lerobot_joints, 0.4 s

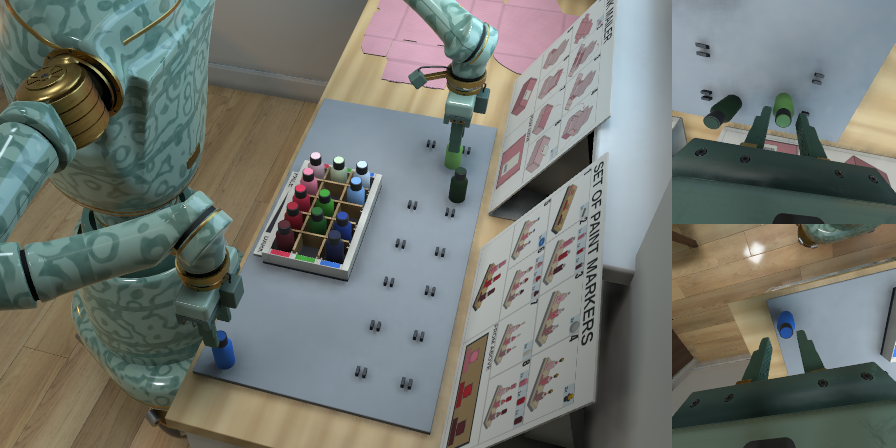R joints 118 91 -106 131 121 -106 74, 379 -393 109, 0 -1 -100, 0 100 -1, 36. L joints 103 21 -95 66 121 -100 75, 638 145 76, 0 -1 -100, 0 100 -1, 36. Torso joints 198. Base. Camera 718 -927 983, -19 65 -74, 96 28 -1
{"right_j1.pos": 117.6, "right_j2.pos": 90.7, "right_j3.pos": -106.2, "right_j4.pos": 130.6, "right_j5.pos": 120.6, "right_j6.pos": -105.9, "right_j7.pos": 73.7, "right_grip.pos": 33, "left_j1.pos": 102.5, "left_j2.pos": 21.3, "left_j3.pos": -95.3, "left_j4.pos": 66.0, "left_j5.pos": 121.4, "left_j6.pos": -99.8, "left_j7.pos": 75.3, "left_grip.pos": 32, "t1.pos": 197.6, "forward.pos": 0.0, "left.pos": 0.0, "turn_left.pos": 0.0}

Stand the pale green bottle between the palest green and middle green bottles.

{"right_j1.pos": 117.6, "right_j2.pos": 90.7, "right_j3.pos": -106.2, "right_j4.pos": 130.6, "right_j5.pos": 120.6, "right_j6.pos": -105.9, "right_j7.pos": 73.7, "right_grip.pos": 33, "left_j1.pos": 102.5, "left_j2.pos": 21.2, "left_j3.pos": -95.3, "left_j4.pos": 65.9, "left_j5.pos": 121.4, "left_j6.pos": -99.8, "left_j7.pos": 75.3, "left_grip.pos": 15, "t1.pos": 197.6, "forward.pos": 0.1, "left.pos": 0.0, "turn_left.pos": 0.0}
